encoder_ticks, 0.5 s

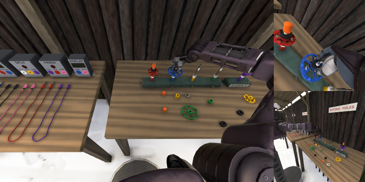R joints 107 76 -118 98 65 -49 47, 515 -405 136, 0 -1 -100, 97 -23 0, 19, tips 7 23 104, 20 55 105, 5 54 105, -8 36 47, -19 35 43. Torso joints 693. Base. Camera 122 -29 557, 58 -20 -79, -33 -95 0
3265,2913,703,3167,2790,1488,2579,19,7,23,104,20,55,105,5,54,105,-8,36,47,-19,35,43,693,0,0,2048

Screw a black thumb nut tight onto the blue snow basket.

3325,2937,758,3154,2953,1442,2324,38,10,13,104,20,64,105,5,64,105,-8,35,50,-18,34,45,693,0,0,2048
